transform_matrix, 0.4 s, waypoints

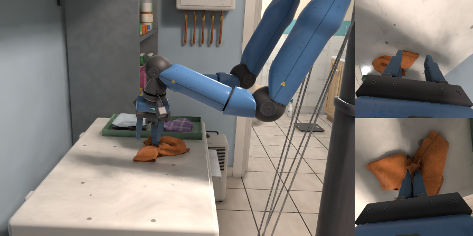R 542 -83 44, 0 0 -100, -33 -94 0, 8. L 552 93 126, 14 -20 -97, 98 18 11, 52. Base. Camera 433 1150 502, 3 -96 -29, -100 -4 2
right matrix: 0.945 -0.328 0.000 0.542 -0.328 -0.945 -0.001 -0.083 0.001 0.000 -1.000 0.044; gripper: 0.008
left matrix: -0.151 0.978 0.141 0.552 0.963 0.178 -0.204 0.093 -0.225 0.105 -0.969 0.126; gripper: 0.052
base: 0.000 0.000 0.000

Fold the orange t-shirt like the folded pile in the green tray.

right matrix: 0.938 -0.345 0.022 0.537 -0.345 -0.939 0.002 -0.082 0.020 -0.009 -1.000 0.065
left matrix: -0.151 0.978 0.141 0.552 0.963 0.178 -0.205 0.093 -0.225 0.105 -0.969 0.126
